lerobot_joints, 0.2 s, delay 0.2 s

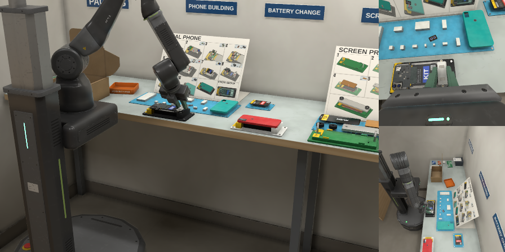R joints 68 46 105 74 36 49, 316 -336 46, 62 -1 -78, -2 -100 0, 22. Torso joints 459. Camera -1311 -1083 646, 85 37 -36, 40 -92 0
{"j1.pos": 67.6, "j2.pos": 45.9, "j3.pos": 105.0, "j4.pos": 74.0, "j5.pos": 36.3, "j6.pos": 48.6, "grip.pos": 20, "t1.pos": 458.9}

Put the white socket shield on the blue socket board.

{"j1.pos": 67.7, "j2.pos": 46.1, "j3.pos": 104.9, "j4.pos": 74.1, "j5.pos": 36.3, "j6.pos": 48.4, "grip.pos": 34, "t1.pos": 458.9}
